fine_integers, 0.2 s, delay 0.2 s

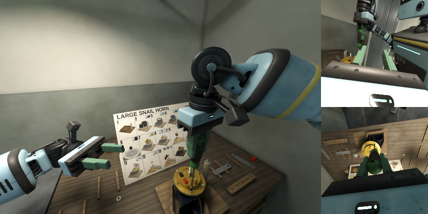R 467 -98 258, 0 0 -100, -52 85 0, 32. L 454 124 248, -30 -93 20, -95 30 0, 46. Base. Camera 218 0 470, 94 0 -34, 0 -100 0
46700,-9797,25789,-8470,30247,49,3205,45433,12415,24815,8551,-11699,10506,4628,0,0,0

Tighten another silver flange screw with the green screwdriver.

46658,-9807,25195,-641,31392,45,0,45459,12409,24752,8555,-11694,10499,4628,8,-17,-4
